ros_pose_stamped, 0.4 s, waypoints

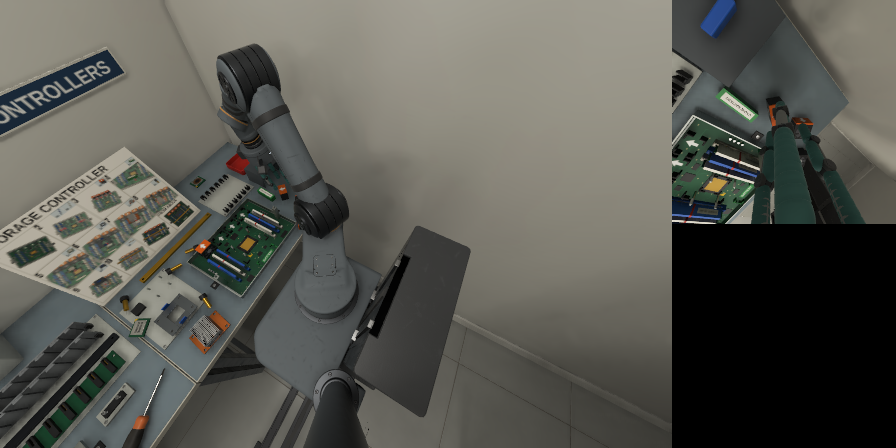R 451 -295 86, -13 -14 -98, -6 -99 15, 48. Base. Camera -27 111 751, 25 -44 -86, -87 -49 0
pose: {position: {x: 0.4508, y: -0.2954, z: 0.0856}, orientation: {x: 0.995, y: -0.033, z: -0.065, w: 0.073}}
gripper: {position: 0.0478}
base: {forward: 0.0000, left: 0.0000, turn_left: 0.000}

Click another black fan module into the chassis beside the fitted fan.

pose: {position: {x: 0.4524, y: -0.2974, z: 0.0672}, orientation: {x: 0.996, y: -0.087, z: -0.006, w: -0.001}}
base: {forward: 0.0000, left: -0.0001, turn_left: 0.000}
